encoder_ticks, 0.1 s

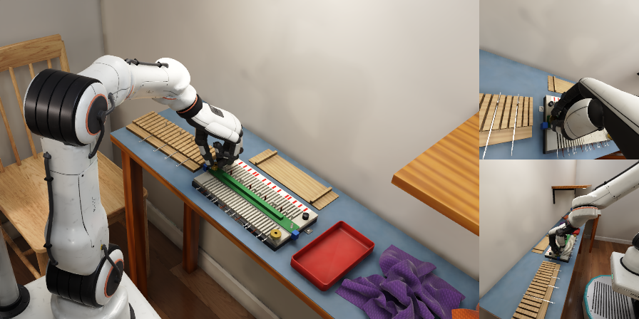R joints -34 -4 122 -57 57 66, 515 187 63, -1 -1 -100, 92 -39 -1, 6, tips 21 52 177, 34 82 179, 9 78 177, -14 57 94, -30 56 84. Torso joints 339. Base. Camera -181 -648 936, 53 57 -62, 77 -63 8
1662,2004,3438,1399,2695,2804,6,21,52,177,34,82,179,9,78,177,-14,57,94,-30,56,84,339,0,0,2048

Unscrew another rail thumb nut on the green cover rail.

1695,1971,3484,1452,2568,2711,14,21,52,176,33,81,178,11,95,184,-14,57,94,-30,56,84,339,0,0,2048
